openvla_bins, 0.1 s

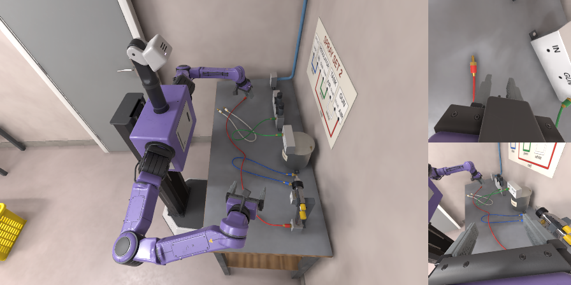R 125 166 816, 35 -43 83, 94 14 -32, 94. L 235 -314 1507, 47 47 75, 63 41 -66, 34. Base. Camera 1080, -12 -62 -77

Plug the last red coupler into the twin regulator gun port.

128 128 128 128 128 128 255 123 123 134 133 121 124 91 128 128 128
